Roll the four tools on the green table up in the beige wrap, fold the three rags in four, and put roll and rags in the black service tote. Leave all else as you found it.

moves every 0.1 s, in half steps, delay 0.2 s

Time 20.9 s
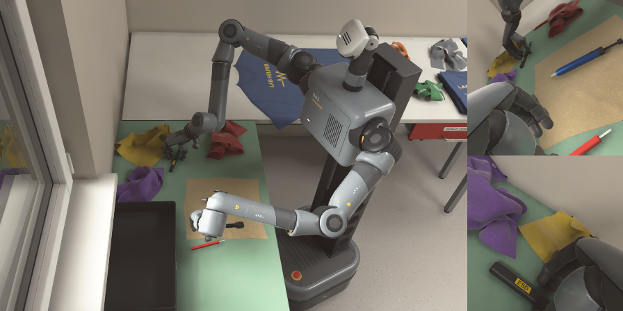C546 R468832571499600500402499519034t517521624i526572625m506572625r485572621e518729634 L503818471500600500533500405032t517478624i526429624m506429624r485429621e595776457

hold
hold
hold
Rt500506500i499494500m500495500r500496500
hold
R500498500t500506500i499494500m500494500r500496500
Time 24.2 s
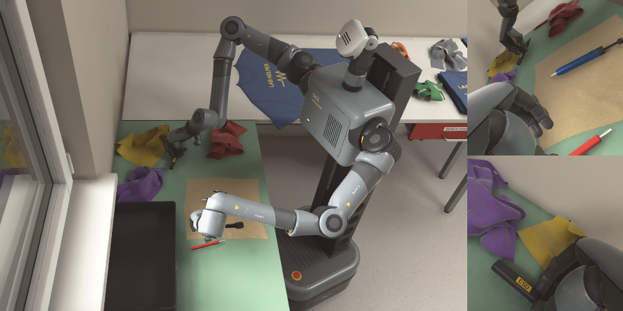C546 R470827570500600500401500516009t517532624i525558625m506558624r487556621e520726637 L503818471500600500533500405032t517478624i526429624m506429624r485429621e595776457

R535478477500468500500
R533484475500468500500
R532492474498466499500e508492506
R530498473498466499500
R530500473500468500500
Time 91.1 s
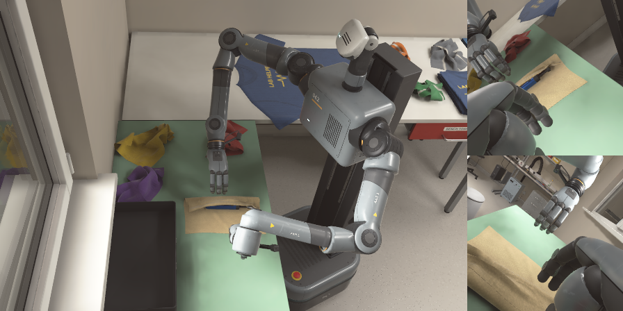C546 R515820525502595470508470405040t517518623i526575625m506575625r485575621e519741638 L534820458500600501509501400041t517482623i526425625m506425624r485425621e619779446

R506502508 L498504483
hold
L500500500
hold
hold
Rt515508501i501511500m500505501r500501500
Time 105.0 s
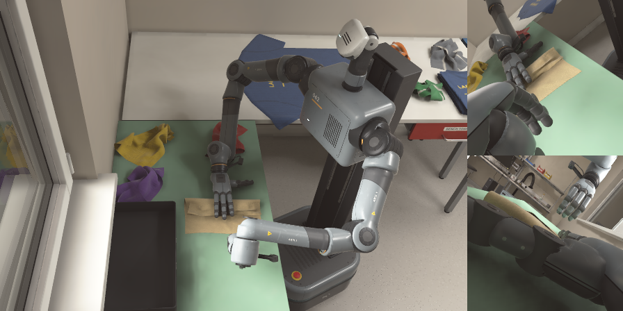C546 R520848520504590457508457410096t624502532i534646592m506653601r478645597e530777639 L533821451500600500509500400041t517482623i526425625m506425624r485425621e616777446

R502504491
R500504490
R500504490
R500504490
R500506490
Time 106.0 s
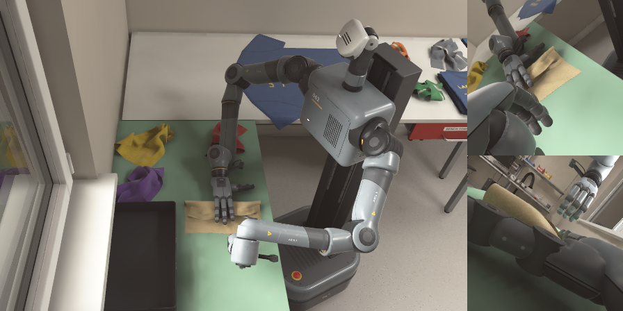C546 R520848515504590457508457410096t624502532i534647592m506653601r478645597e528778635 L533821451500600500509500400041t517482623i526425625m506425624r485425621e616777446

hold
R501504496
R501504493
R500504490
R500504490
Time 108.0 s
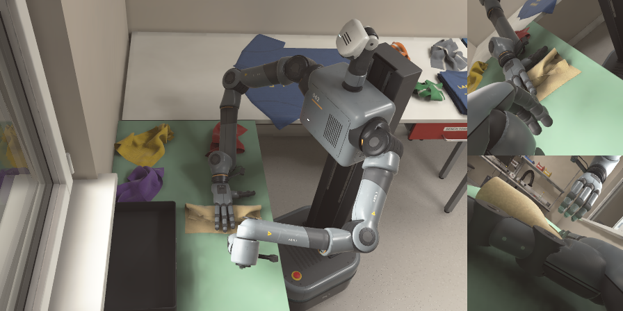C546 R521848507504591458507458410096t624502532i534646592m506653601r478645597e526780629 L533821451500600500509500400041t517482623i526425625m506425624r485425621e616777446

R500494500
R500486500502498501500
R499476502
R498468506
R499470514499500502500
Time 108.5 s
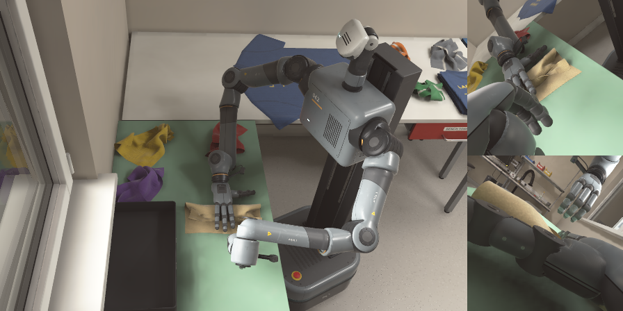C546 R521848507504591458507458409096t624502532i534645594m506653601r478645597e525778629 L533821451500600500509500400041t517482623i526425625m506425624r485425621e616777446

R499474520
R500480526
R500490518
hold
hold
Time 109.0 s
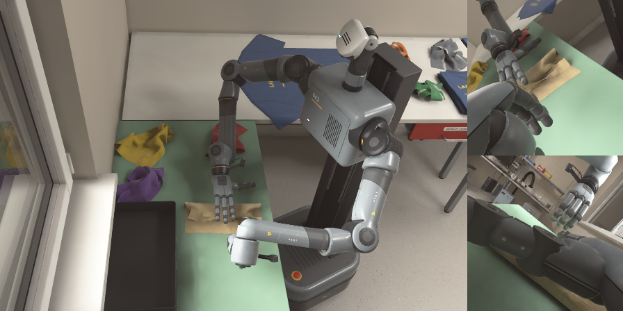C546 R520840511503591458509458410096t624502532i534645594m506653601r478645597e524772634 L533821451500600500509500400041t517482623i526425625m506425624r485425621e616777446

R496500505
R492498509
R489498514
R486498520
R485498521
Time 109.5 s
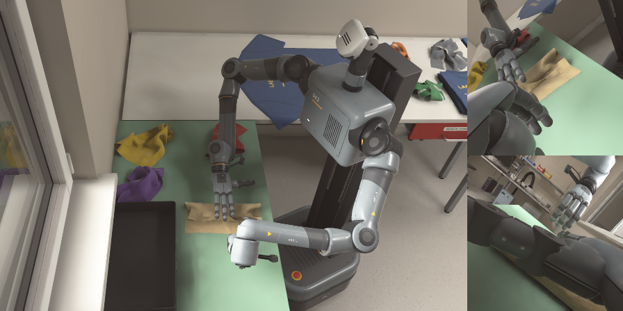C546 R520840513503591458509458410096t624502532i534645594m506653601r478645597e524771635 L533821451500600500509500400041t517482623i526425625m506425624r485425621e616777446

R485498519498500499500
R485502519
R485508519
R489512514
R490516510
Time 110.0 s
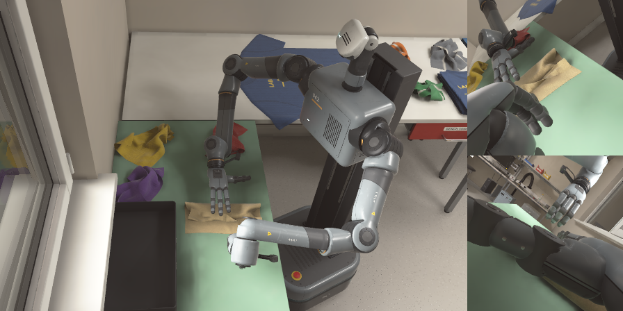C546 R515839518504590458508457410096t624502532i534645594m506653601r478645597e525770638 L533821451500600500509500400041t517482623i526425625m506425624r485425621e616777446

R496514505
R499510502
R500506500
hold
hold
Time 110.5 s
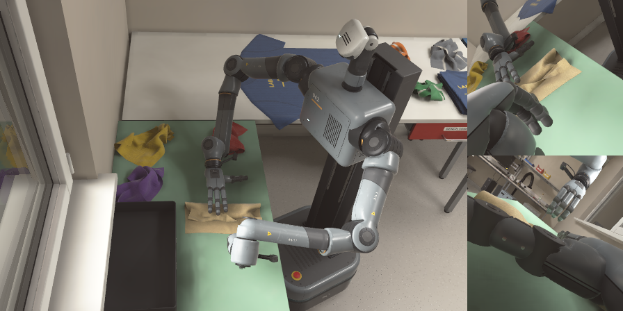C546 R513843521504590458508457410096t624502532i534645594m506653601r478645597e527771639 L533821451500600500509500400041t517482623i526425625m506425624r485425621e616777446

hold
R500502500
R500504500
R500506500
R500506500
R501506498
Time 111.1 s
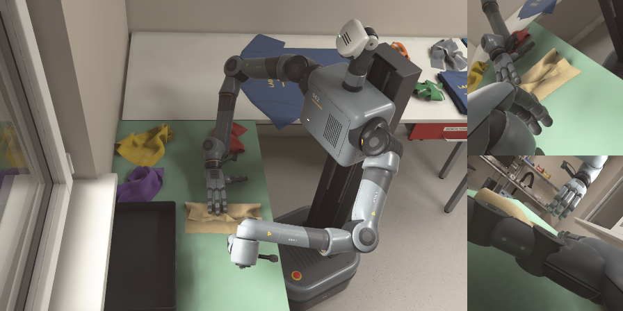C546 R513844521504591458508457410096t624502532i534645594m506653601r478645597e527772639 L533821451500600500509500400041t517482623i526425625m506425624r485425621e616777446

R501506498
R498506499
R498506499
R500506500
R500508500501500498500
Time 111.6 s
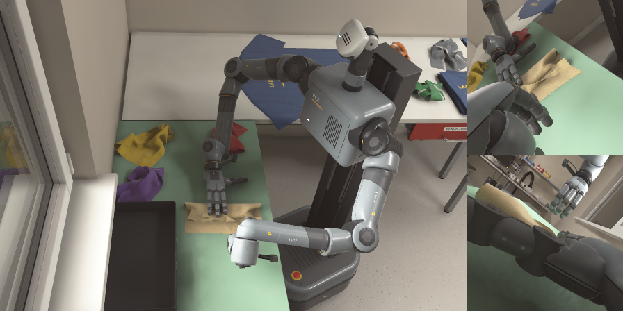C546 R513845521504591458508457410096t624502532i534645594m506653601r478645597e527773638 L533821451500600500509500400041t517482623i526425625m506425624r485425621e616777446

R500506500
hold
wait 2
R501504498
R501506496
R501506493
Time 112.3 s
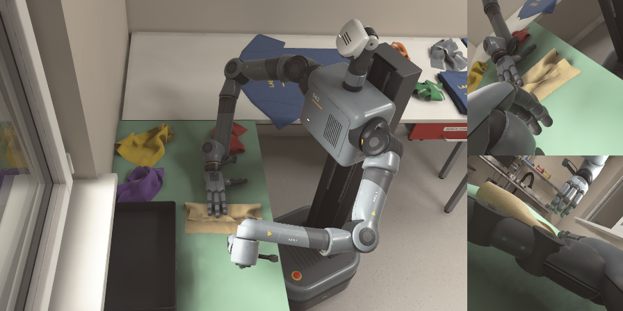C546 R513846520504590457508457410096t624502532i534645594m506653601r478646595e527774638 L533821451500600500509500400041t517482623i526425625m506425624r485425621e616777446

R501504493
R501502493502502501500
R502504491
R500504490
R499504492
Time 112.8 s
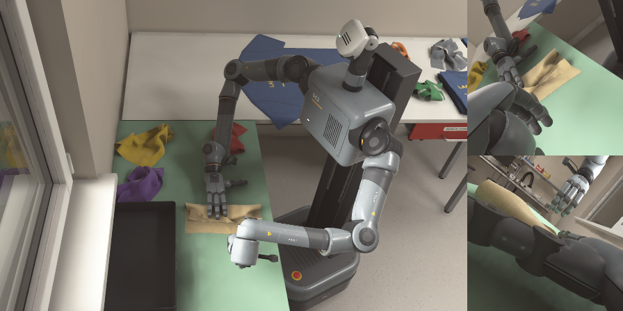C546 R514847519504590457508457410096t624502532i534646593m506653601r478645596e527775637 L533821451500600500509500400041t517482623i526425625m506425624r485425621e616777446

R499504492
R502504491
R502504491503500500500
R502504491
R502504491
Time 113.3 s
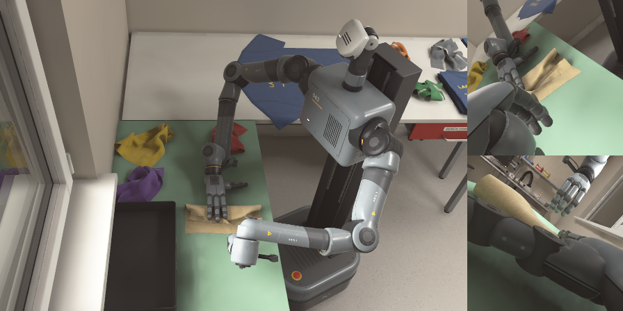C546 R514847516503590457508457410096t624502532i534646592m506653601r478645596e526776635 L533821451500600500509500400041t517482623i526425625m506425624r485425621e616777446

R502506491i500499501
R502506491i500500499
R501506493i500501499
R501506493i500502496
R501504493i500503495
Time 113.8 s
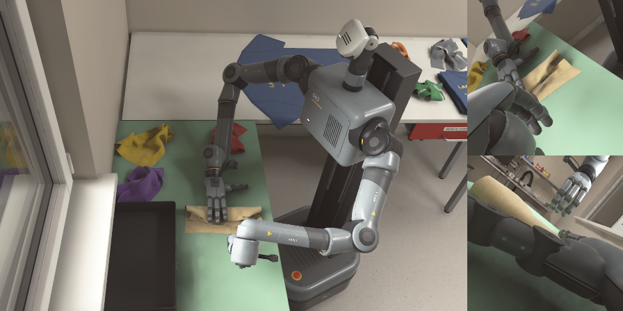C546 R514847514504590458508457410096t624502532i534647591m506653601r478645596e526776633 L533821451500600500509500400041t517482623i526425625m506425624r485425621e616777446

R502504491i500500499
R502504491i500499502
R502504491
R502504491i500498502
R502504491i500498503
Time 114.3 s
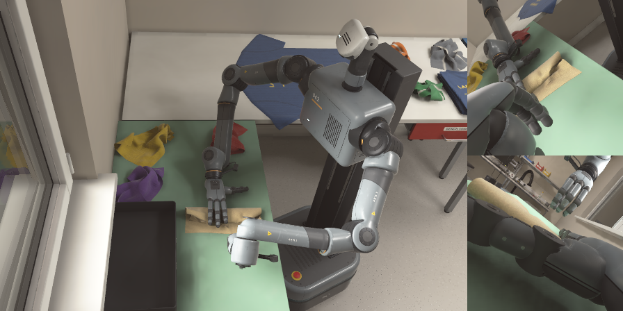C546 R514848511503591458508458410096t624502532i534648590m506653601r478645596e525777631 L533821451500600500509500400041t517482623i526425625m506425624r485425621e616777446

R502504491i500496504
R501504493i500496504
R501504493
R501504493
hold
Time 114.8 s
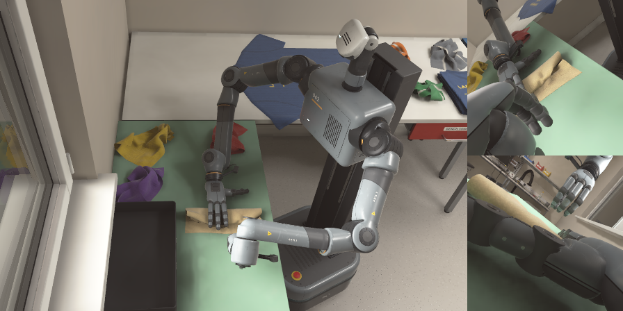C546 R515848509504591458508458410096t624502532i534645594m506653601r478645596e524778629 L533821451500600500509500400041t517482623i526425625m506425624r485425621e616777446

Ri500500501
hold
hold
hold
hold
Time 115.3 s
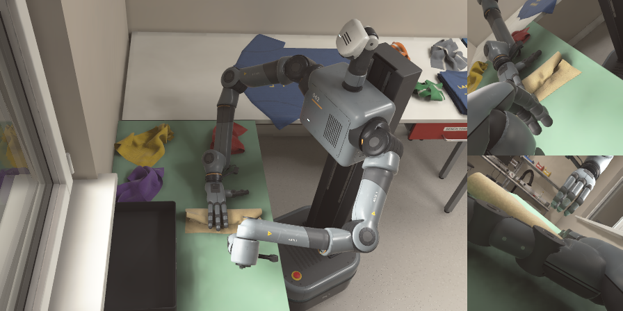C546 R515848508503591458508458410096t624502532i534644595m506653601r478645596e524778628 L533821451500600500509500400041t517482623i526425625m506425624r485425621e616777446

hold
hold
hold
hold
R500504500
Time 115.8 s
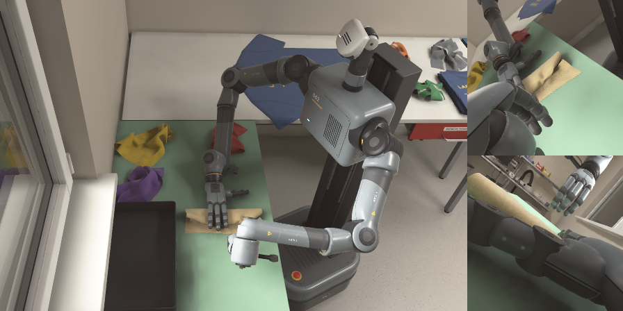C546 R515848508504591458508458410096t624502532i534644594m506653601r478645596e524778628 L533821451500600500509500400041t517482623i526425625m506425624r485425621e616777446

R500504497
R501504493
R502506491
R502506491
R501506493
R501506493
